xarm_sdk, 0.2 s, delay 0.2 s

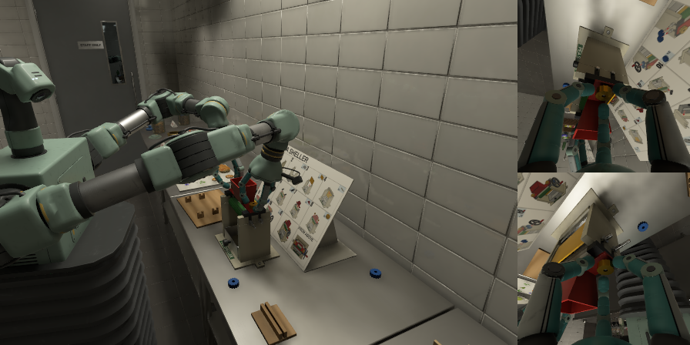R 544 60 195, -29 13 -95, -79 -59 17, 32, tips 0 -24 147, 21 12 146, -21 12 147. L 499 210 198, 19 -28 -94, 44 88 -17, 32, tips 0 24 147, 21 -12 146, -20 -12 147. Base. Camera 428 -771 618, 14 92 -37, 99 -16 -2
right.set_servo_cartesian([544.1, 60.3, 194.9, 170.0, 15.8, -56.3])
right.set_gripper_position(192)
right.move_thumb(0.0, -23.9, 146.7)
right.move_index(20.6, 12.1, 146.4)
right.move_middle(-21.2, 12.0, 147.0)
left.set_servo_cartesian([499.1, 210.1, 198.4, -169.8, 16.9, 156.2])
left.set_gripper_position(190)
left.move_thumb(0.0, 24.2, 146.8)
left.move_index(20.7, -12.1, 146.3)
left.move_middle(-20.2, -11.8, 146.6)
base.move(0.0, 0.0, 0.0)

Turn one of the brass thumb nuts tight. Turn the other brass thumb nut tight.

right.set_servo_cartesian([544.1, 59.4, 195.1, 170.0, 15.8, -56.4])
right.set_gripper_position(194)
right.move_index(20.7, 12.2, 146.3)
right.move_middle(-20.7, 12.3, 147.0)
left.set_servo_cartesian([498.8, 208.2, 193.6, -170.2, 15.9, 186.4])
left.move_index(20.8, -12.2, 146.3)
left.move_middle(-20.5, -12.0, 146.8)
base.move(0.1, 0.0, 0.0)
